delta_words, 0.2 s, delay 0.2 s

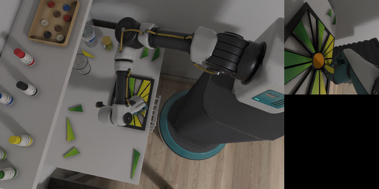R -10 1004 179, 39 89 -22, 52 -1 86, 7, tips 16 30 124, 15 62 126, 7 44 66, -10 42 59, -22 40 53. Base. Camera 1038, -1 97 25, 100 1 0

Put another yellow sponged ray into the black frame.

R left 4 down 2 away 3 tipaway 0 close 7t499508498i502491498m500500500r500500500l501500499 B500500500
